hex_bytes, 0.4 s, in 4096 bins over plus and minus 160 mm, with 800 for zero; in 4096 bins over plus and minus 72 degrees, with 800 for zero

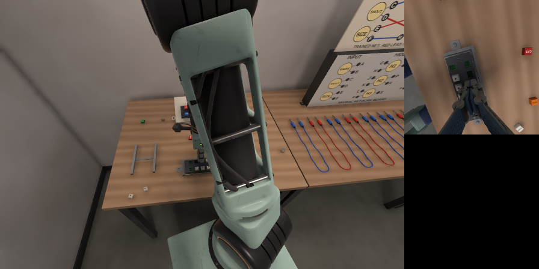R -5 607 388, 0 100 0, -11 0 99, 0. Base. Camera 664, 0 77 64, 100 0 0

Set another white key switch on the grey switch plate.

C4B6597767FE80477ABD3800800800
